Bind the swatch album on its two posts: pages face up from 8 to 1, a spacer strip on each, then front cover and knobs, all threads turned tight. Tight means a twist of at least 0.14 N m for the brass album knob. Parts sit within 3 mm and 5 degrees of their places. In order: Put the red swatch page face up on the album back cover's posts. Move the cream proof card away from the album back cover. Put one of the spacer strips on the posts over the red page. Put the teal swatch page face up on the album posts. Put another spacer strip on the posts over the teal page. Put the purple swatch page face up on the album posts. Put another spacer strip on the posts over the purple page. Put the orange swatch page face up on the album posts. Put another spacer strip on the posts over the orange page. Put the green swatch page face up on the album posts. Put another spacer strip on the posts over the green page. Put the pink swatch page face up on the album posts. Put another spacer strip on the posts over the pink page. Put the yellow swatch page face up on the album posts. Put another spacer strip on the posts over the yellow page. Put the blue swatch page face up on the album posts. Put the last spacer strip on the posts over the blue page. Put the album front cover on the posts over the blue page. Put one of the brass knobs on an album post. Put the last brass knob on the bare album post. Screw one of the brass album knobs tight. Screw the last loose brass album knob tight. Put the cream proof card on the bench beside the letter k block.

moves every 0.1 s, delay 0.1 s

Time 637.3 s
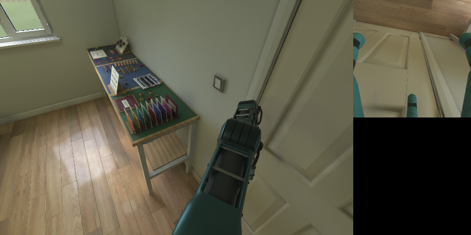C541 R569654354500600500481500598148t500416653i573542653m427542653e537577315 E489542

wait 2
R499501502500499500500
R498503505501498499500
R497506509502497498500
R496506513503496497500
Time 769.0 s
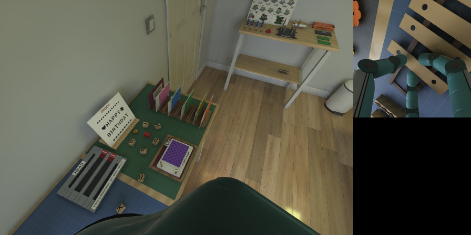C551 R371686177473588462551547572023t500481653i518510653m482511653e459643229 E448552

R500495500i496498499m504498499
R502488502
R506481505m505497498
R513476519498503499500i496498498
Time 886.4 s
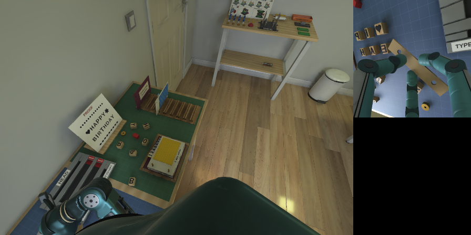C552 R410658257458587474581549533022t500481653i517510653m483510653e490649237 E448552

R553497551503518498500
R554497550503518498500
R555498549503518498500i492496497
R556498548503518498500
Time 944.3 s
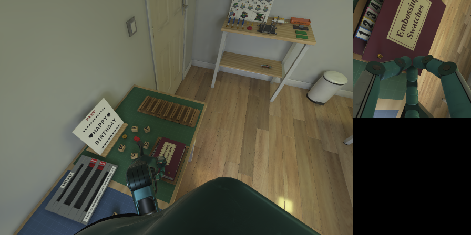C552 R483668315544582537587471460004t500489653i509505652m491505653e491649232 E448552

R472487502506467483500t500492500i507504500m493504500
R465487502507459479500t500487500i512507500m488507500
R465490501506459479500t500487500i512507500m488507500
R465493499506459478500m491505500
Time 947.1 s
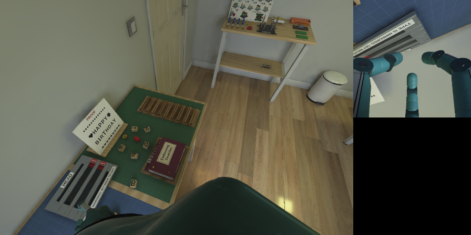C551 R418667270426561529433437462035t500474653i523513652m477513653e508647234 E448552

R508509459511461481500
R512509460512459480500
R516509463512459480500
R519508466512459480500
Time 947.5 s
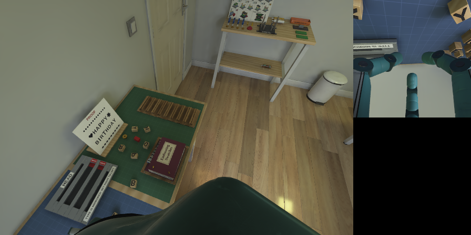C551 R422671253437578501453463420035t500474653i523513652m477513653e510646237 E448552

R522507469513459480500
R523506471513458481500
R524505474513458481500
R524503477513458481500
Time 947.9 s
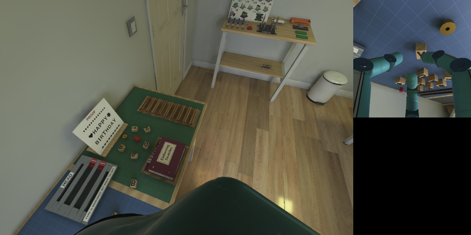C552 R432674240465593488501488401035t500474653i523513652m477513653e511646242 E448552

R523502481514458482500
R521501485514459483500
R516500491510469487500
R509500495506481492500
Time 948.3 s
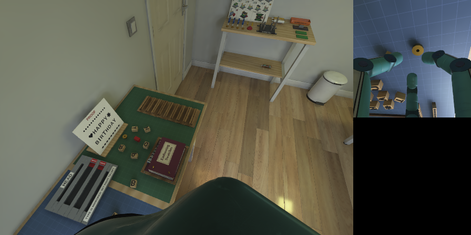C552 R442675232495600497555500417035t500474653i523513652m477513653e508646247 E448552

R504500498503491497500
R501500499501497499500
hold
R500500500
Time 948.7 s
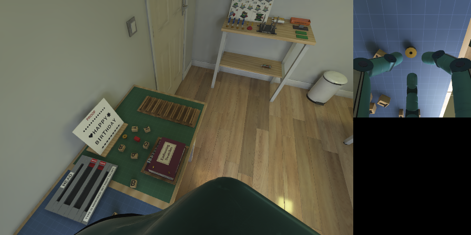C552 R444675232500600500565500424035t500474653i523513652m477513653e507646248 E448552

R500502500
R499513500
R497525500
R498527500
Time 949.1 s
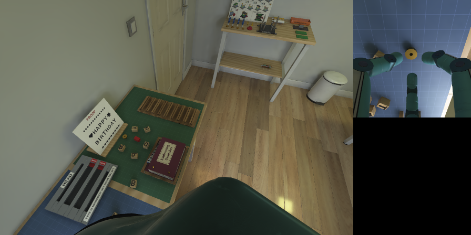C551 R444679232500600500565500424035t500474653i523513652m477513653e508646248 E448552

R499522500t500501500
R499513500i499499500m501499500
R500507500
R500503500
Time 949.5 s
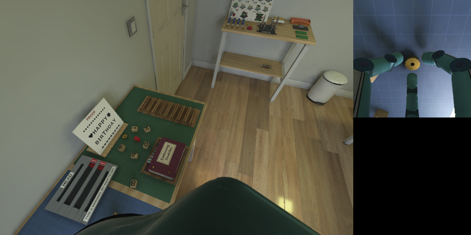C552 R443686232500600500565500424034t500475653i522513652m478513652e510645249 E448552

hold
hold
Rt500504500i498499500m502499500
Rt500506500i496498500m504498500
Rm504497500
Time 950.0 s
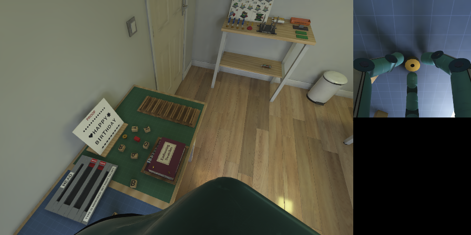C552 R443687232500600500565500424031t500477653i521512652m479512652e511645249 E448552

Rt500506500i496498500m504497500
Rt500506500i496498500m504497500
Rt500506500i496498500m505497500
Rt500503498i497498498m504498498
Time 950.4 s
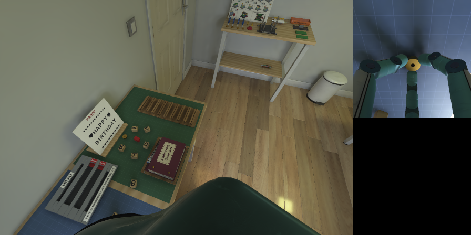C551 R443687232500600500565500424021t500483653i517510653m483510653e511645249 E448552

Rt500507496i491495495m510494495
Rt500512493i485491491m516491490
Rt500514493i484491491m517491490
hold
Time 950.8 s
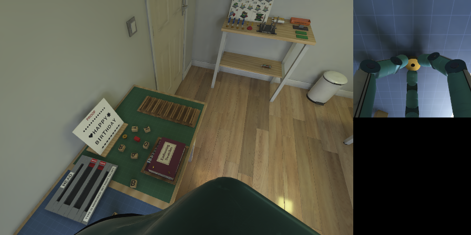C551 R443687232500600500565500424019t500484652i516509652m484509652e511645249 E448552

hold
R500495500
R501489500
R503478499
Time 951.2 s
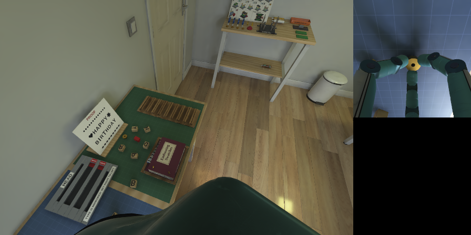C552 R443686232500600500565500424018t500484652i516509652m485509652e510645249 E448552

R503470502500501500500
R493471521503506499500
R484478542505512497500
R491487557504517494500
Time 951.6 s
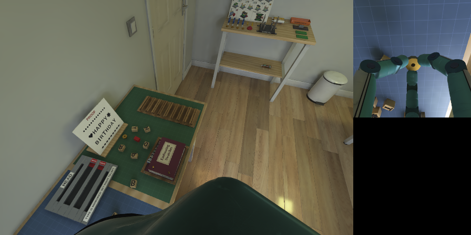C552 R442675237501600502560502420018t500484652i516509652m485509652e507646247 E448552

R505493563503520494500
R517497563502522494500
R525497562501522495500
R532496559500521497500
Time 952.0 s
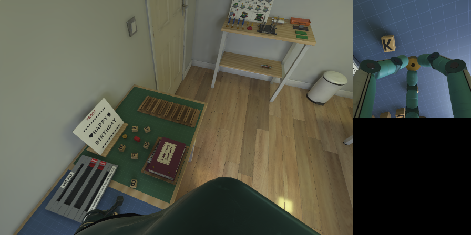C552 R445672262510599503535499406018t500484652i516509652m485509652e502648237 E448552

R535495557501521498500
R539493554501521499500m515492492
R542492552501520500500
R545490549502519502500
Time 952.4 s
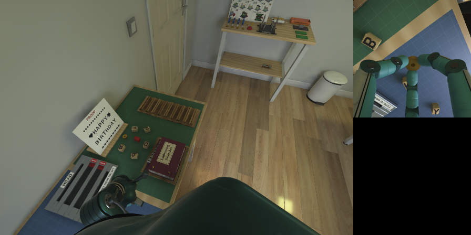C551 R460669286512599499506498400018t500484652i516509652m485509652e496648233 E448552

R547489546503519503500
R550491544504520505500
R550495540503519506500
R538500529502515505500
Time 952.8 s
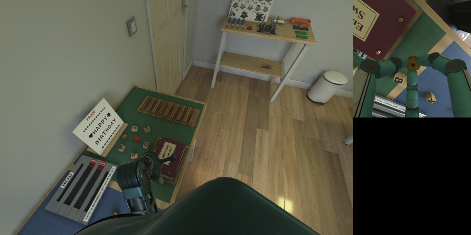C552 R479665305505600499478500402018t500484652i516509652m485509652e489649238 E448552

R523504518502510504500
R510505508
hold
hold
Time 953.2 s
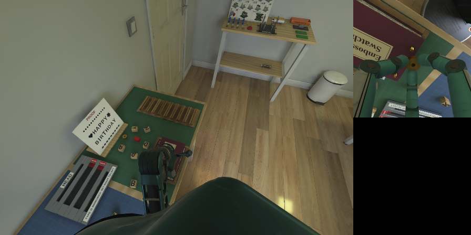C552 R487667311500600500466500406018t500484652i516509652m485509652e489649242 E448552

hold
R505506503
R509511504
R508511503
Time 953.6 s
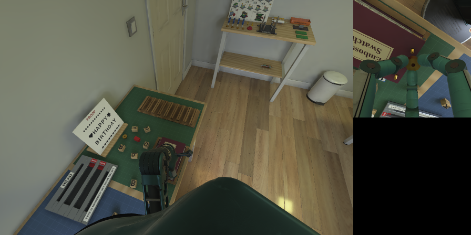C552 R489668312500600500467500406018t500484652i516509652m485509652e489649242 E448552

R503507501
R500505500
R499505499
R500505500
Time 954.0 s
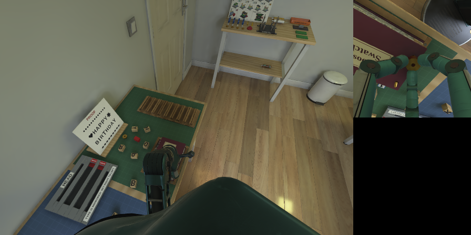C551 R490671312500600500467500406018t500484652i516509652m485509652e489649240 E448552

R500505500t500512494i484490491m515493492
R500504500i484490491m515493492
Ri484490491m515493492
Ri485491492m515493492
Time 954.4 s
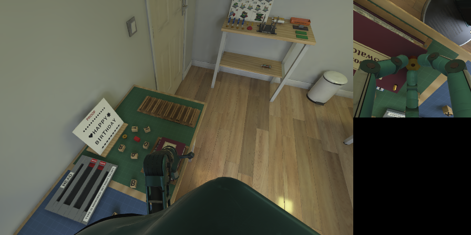C552 R490673312500600500467500406018t500484652i516509652m485509652e489649239 E448552

Ri485490492m515493492
R500500500499504500500m515493492
R500500500499522500500m515493492
R500500500499542500500m515493492
R500500500500552500500m516493492
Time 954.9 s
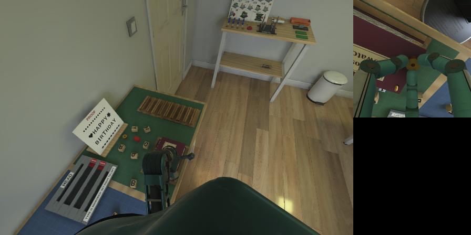C551 R490673312500600499455500411018t500484652i516509652m485509652e489649240 E448552

R501500501500551500500t500510495i488493494m512495494
R500500501500533500500t500503498i496497498m504498498
Rt500499500i501500500m499500500
R500500500t500498500m499501500
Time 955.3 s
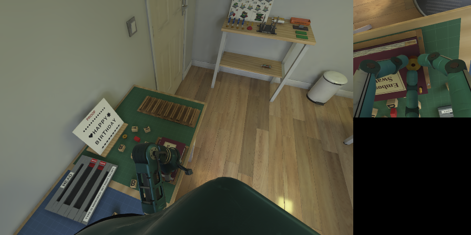C552 R490673312500600499410499456019t500484652i517510652m484509652e487648249 E448552

Rt500498500i501501500m498501500
Rt500498500i501501500m498501500
Rt500494500i504502500m496502500
Ri505503500
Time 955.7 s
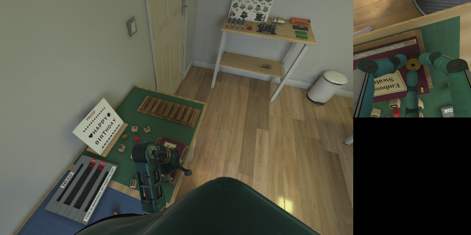C551 R490673313500600499410499457024t500481652i519511652m482510652e487648249 E448552

R500500500i504502500
Rt500498500i501500500
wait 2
R500499500t500499500i500500501m499501500
R500498500
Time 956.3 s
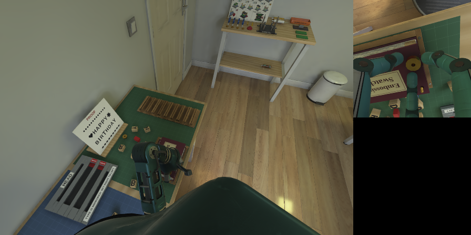C552 R490673313500600499410499457033t500475652i522513652m479512652e487648249 E448552

R500495500t500499500
R500491500501500500500
R498486501504498498500i500500499
R494482505507494497500t500499500m499500500
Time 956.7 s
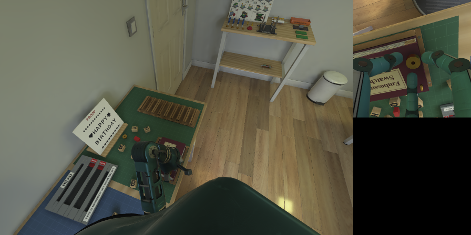C552 R490671312500600500410500457035t500474652i522513653m478513652e487648250 E448552

R480481518505484498500
R465482532501475499500
R456491541498472499500
R453500544497472500500
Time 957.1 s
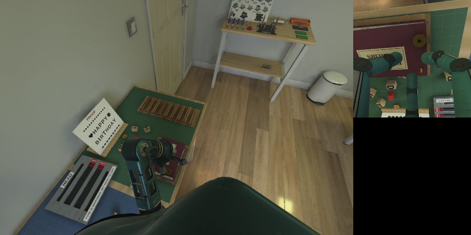C551 R482663320502600506421505439035t500474652i522513652m477513652e484647256 E448552

R453506543498473500500i501500500
R453507541499474500500
R452509540499475501500
R452510540499475501500
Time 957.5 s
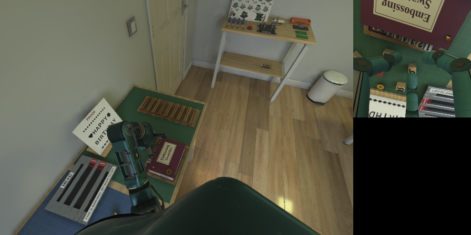C552 R463665337502600503450503413036t500474652i523513652m477513652e476642268 E448552

R451512540499475501500
R451513539500475501500
R451514539500473501500
R454515536500472501500
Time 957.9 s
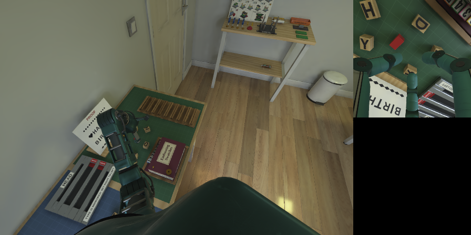C552 R442669354501600501484501401036t500474652i523513652m477513652e467634280 E448552

R466513526500478501500
R480511514500486501500
R493507506500493501500
hold
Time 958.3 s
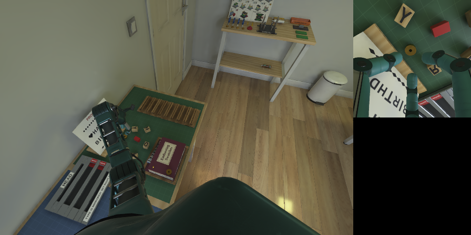C552 R428674364501600499516499401036t500474652i523513652m477513652e461625290 E448552

R501500500
hold
R500503500
R502514500
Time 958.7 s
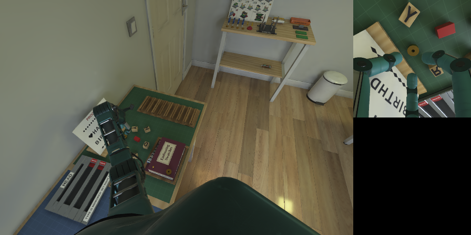C551 R427675365500600500518500402036t500474652i523513652m477513652e461625290 E448552

R504525500
R503527500
R501521500t500502500i499499500m501499500
R500513500t500504499i496498499m505497499
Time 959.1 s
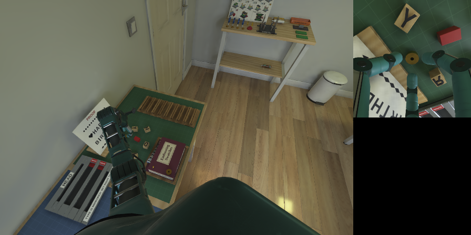C552 R428683365500600499518499402036t500474652i523513652m477513652e462625290 E448552

R500508500t500501500i499499500m501499500
Rt500504499i495497498m505497498
Rt500499501i501500501m498501501
hold
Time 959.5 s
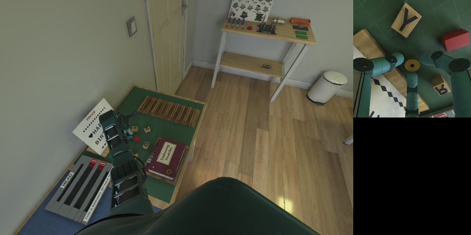C552 R428687365500600500518500402030t500476652i520512652m480511652e462625290 E448552

Rt500503500i498499501m502499501
Rt500505500m504498500
Rt500505500i496497500m505497500
Rt500505500i496498500m505497500
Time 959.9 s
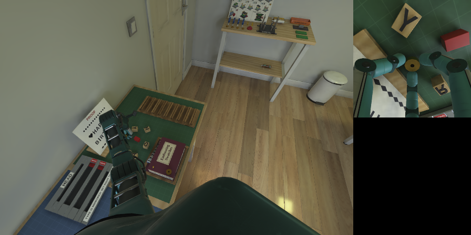C552 R428687365500600500518500402025t500480652i518511652m482510653e462625290 E448552

Rt500505500i496498500m504497500
Rt500501499i499499499m502499499
Rt500505497i493496496m507496496
Rt500510495i487492493m514492492
Rt500513494i483490491m517490490
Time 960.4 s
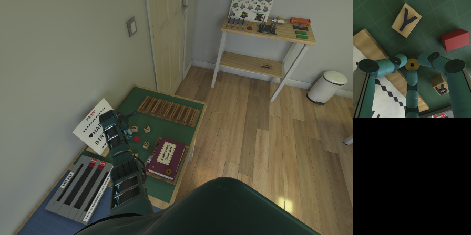C551 R428687365500600500518500402021t500482652i517510652m484509653e462625290 E448552

Ri484491491
hold
hold
R500495500
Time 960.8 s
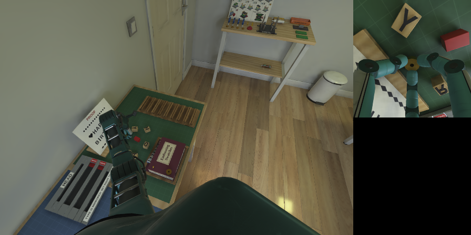C552 R428687365500600500518500402018t500483652i515509652m485509652e462625290 E448552

R500489500
R503478499
R506468496
R509462489499500499500
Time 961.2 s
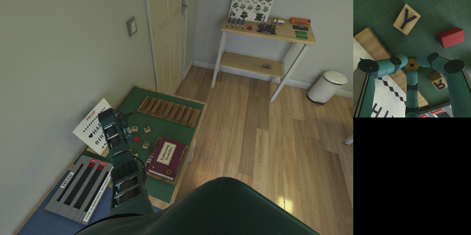C552 R428682365500600500518500402018t500483652i515509652m485509652e462626289 E448552

R510463480497500498500
R510477475
R508493475499500500500
R505507483501500501500
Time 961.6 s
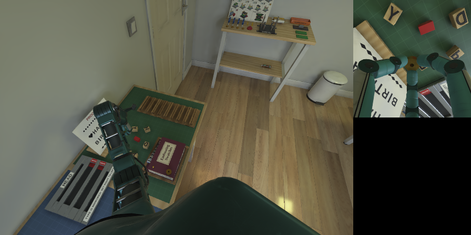C552 R432668358501600498518498402018t500483652i515509652m485509652e464629286 E448552

R501512494502500501500
R499509500
hold
hold
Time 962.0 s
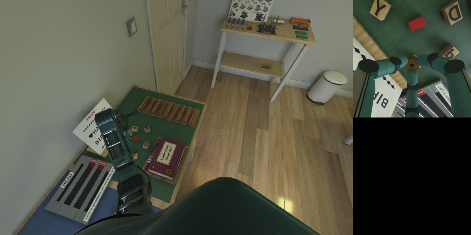C551 R433672354500600500518500402018t500483652i515509652m485509652e466633281 E448552

R500500500
hold
R500495500e500496500
R500488500e500489500
R500480500e500482500
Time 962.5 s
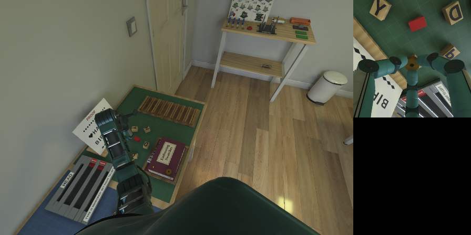C552 R433672354500600500518500402018t500483652i515509652m485509652e466633281 E448552

R500475500e500478501
R500474500e500477501
R500475500e500477501
R500477500e500478500
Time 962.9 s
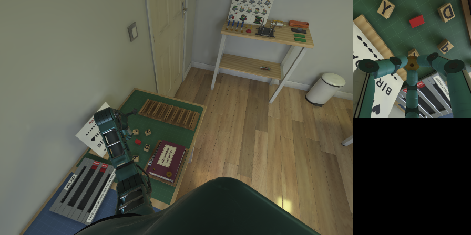C552 R433670354500600500518500402018t500483652i515509652m485509652e466633281 E448552

R500479500e500479500
R500479500e500479500
R500480500i486491492m515490491e500479499
R500481500e500479499
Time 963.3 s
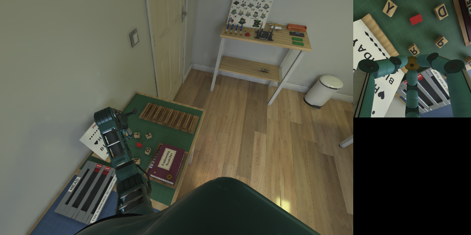C552 R433670354500600500518500402018t500483652i515509652m485509652e466633281 E448552

R500486499e501480498
R500493499
hold
R500500500
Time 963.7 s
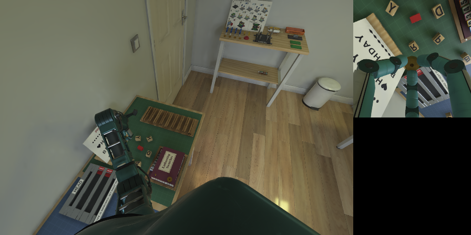C551 R433672354500600500518500402018t500483652i515509652m485509652e466633281 E448552

hold
hold
B499500500
B493500500
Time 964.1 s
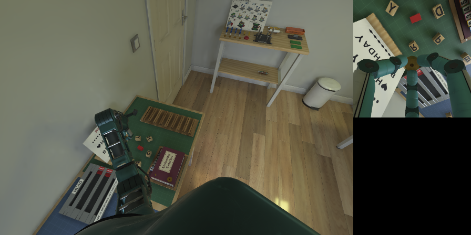C552 R433672354500600500518500402018t500483652i515509652m485509652e466633281 E448552

B480500500
Rm515490491 B464500501
Rm515490491 B451500501
Rm515490491 B443500502
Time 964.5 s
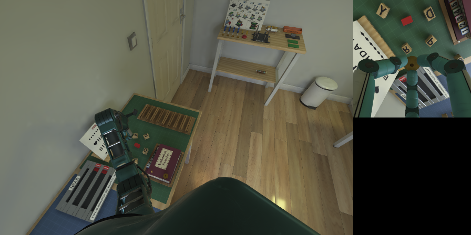C552 R434673353501600499518499402018t500483652i515509652m485509652e466633281 E448552

Rm515490491 B440500501
Rm515490491 B443500501
Rm515490491 B451500501
Rm515490491 B463500501
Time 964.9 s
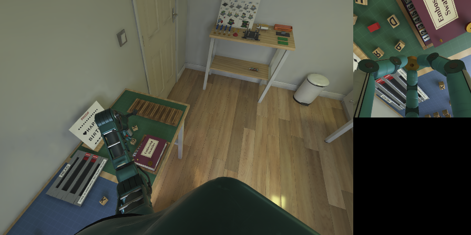C551 R433671355500600500518500402018t500483652i515509652m485509652e463633284 E448552

Rm515490491 B477500501
Rm515490491
Rm515490491
Rm515490491
